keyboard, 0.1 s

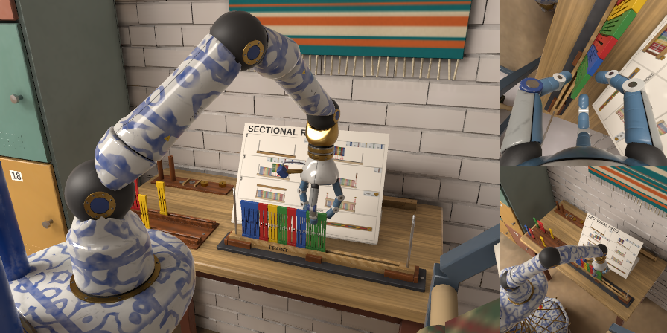R 146 529 930, -3 100 -3, 37 4 93, 41, tips 0 -29 147, 25 15 146, -25 14 146. Base. Camera 664, -1 39 92, 100 3 0

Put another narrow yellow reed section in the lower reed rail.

> r1 x1
